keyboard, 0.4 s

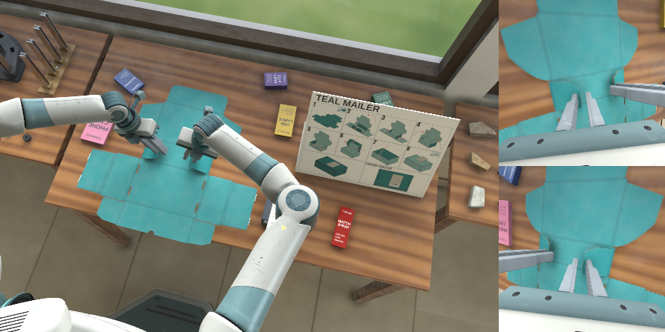R -196 1323 559, -32 94 8, 91 33 -24, 20. L -298 1323 586, 32 94 -9, 91 -33 -24, 20. Base. Camera 1368, 0 93 37, 100 0 0

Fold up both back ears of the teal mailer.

R> d13 r22 s80 k2 l6 z23 L> a50 r22 s63 i2 j6 z23
